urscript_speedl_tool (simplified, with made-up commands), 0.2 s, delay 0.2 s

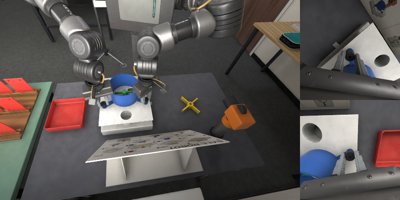R -190 536 359, 0 100 0, -94 0 -34, 25. L 6 534 388, 0 100 0, -73 0 -69, 26. Base. Camera 667, 4 81 58, 100 -5 0

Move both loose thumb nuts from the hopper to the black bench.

right: speedl(in_tool([-0.002, 0.000, 0.000, 0.00, 0.01, -1.98]), a=5)
right: rq_move(255)
left: speedl(in_tool([-0.003, 0.001, 0.004, 0.01, -0.01, -0.06]), a=5)
left: rq_move(255)
set_base([0.000, 0.000, 0.00])
